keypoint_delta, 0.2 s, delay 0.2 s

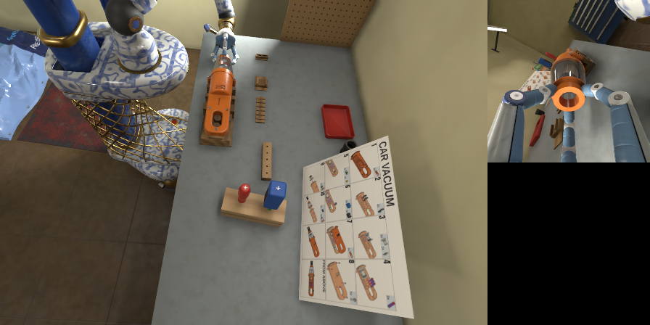R -16 740 824, -1 5 -100, 0 100 5, 41, tips 0 -29 146, 25 16 146, -23 14 145. Base. Camera 1582, 8 90 44, 100 -8 0

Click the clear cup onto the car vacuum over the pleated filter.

R500499499500496499500505500t500499500i502501500m498501500 B500500501
